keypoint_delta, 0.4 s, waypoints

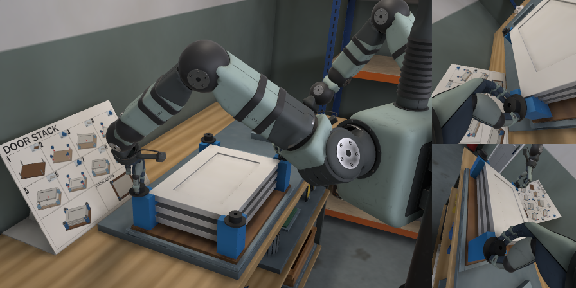R 236 559 1218, 0 100 1, -96 0 -29, 29, tips 13 19 104, 20 61 105, 5 60 105, -9 36 47. L -182 557 988, 1 100 0, 4 0 -100, 30, tips 13 -16 105, 20 -58 105, 6 -59 105, -8 -35 47. Base. Camera 716, 1 41 91, 100 -3 0

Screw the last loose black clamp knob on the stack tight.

R501500499475499536523500464t500497500i500503500m500503500r500500501 L502500499539499513458500489t501503500i500495500m500496500r500501501 B500500500
